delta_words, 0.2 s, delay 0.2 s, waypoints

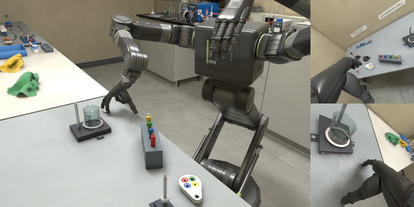R -136 479 975, 20 97 12, -96 17 23, 96, tips 42 -14 121, 29 109 120, 4 144 111, -10 32 101, -28 49 97. L 192 176 734, 0 100 0, 62 0 78, 96, tips 15 12 123, 21 -106 124, 4 -106 125, -13 -107 122, -28 -104 102. Base. Camera 504, 0 42 91, 100 1 0

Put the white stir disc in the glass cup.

R down 4 tipaway 0t486501502i500499500m500499501r502495493l497497497 L right 0
